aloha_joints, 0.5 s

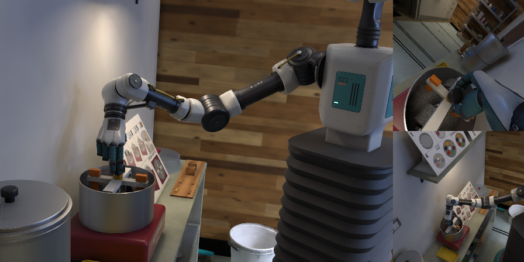R joints 47 35 65 58 -94 -54, 567 -434 248, 0 0 -100, 69 73 0, 28, tips 13 26 124, 25 69 125, 7 67 124, -10 40 61, -21 39 56. Torso joints 359. Base. Camera 1291 478 692, -73 -63 -27, -67 74 8
[0.820, 0.611, 1.134, 1.011, -1.634, -0.948, 0.29, 0.013, 0.026, 0.124, 0.025, 0.069, 0.125, 0.007, 0.067, 0.124, -0.010, 0.040, 0.061, -0.021, 0.039, 0.056, 0.359, 0.000, 0.000, 0.000]

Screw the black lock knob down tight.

[0.542, 0.548, 1.566, 0.477, -1.435, 0.094, 0.13, 0.019, 0.058, 0.112, 0.022, 0.052, 0.120, 0.006, 0.054, 0.119, -0.010, 0.041, 0.058, -0.021, 0.040, 0.052, 0.359, 0.000, 0.000, 0.000]
